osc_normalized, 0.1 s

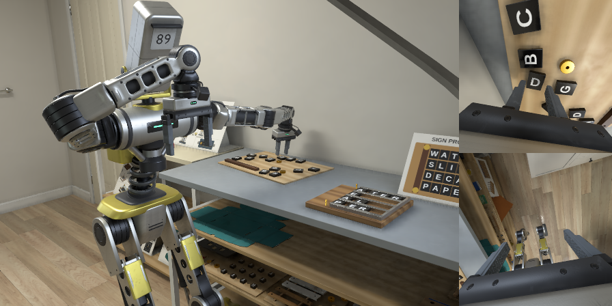R 386 -120 307, 0 0 -100, 0 -100 0, 110. L -36 801 42, -20 7 -98, -32 -95 0, 40. Base. Camera 1125 -717 519, -69 68 -24, 71 70 -4

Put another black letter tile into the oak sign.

[0.000, 0.000, 0.000, 0.000, 0.000, 0.000, -1.00, 0.001, 0.000, -0.030, 0.000, 0.000, 0.000, 0.27, 0.000, 0.000, 0.000]
